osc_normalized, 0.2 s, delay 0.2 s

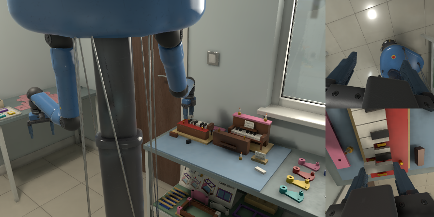R 573 -399 851, 0 -1 -100, -71 71 0, 55. L 310 440 899, 0 0 -100, 30 -95 0, 94. Base. Camera -1088 -81 1563, 93 -8 -37, -9 -100 -1

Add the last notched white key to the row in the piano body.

[-0.001, -0.003, -0.043, 0.000, 0.000, 0.000, -0.01, 0.000, 0.000, 0.000, 0.000, 0.000, 0.000, -1.00, 0.000, 0.000, 0.000]
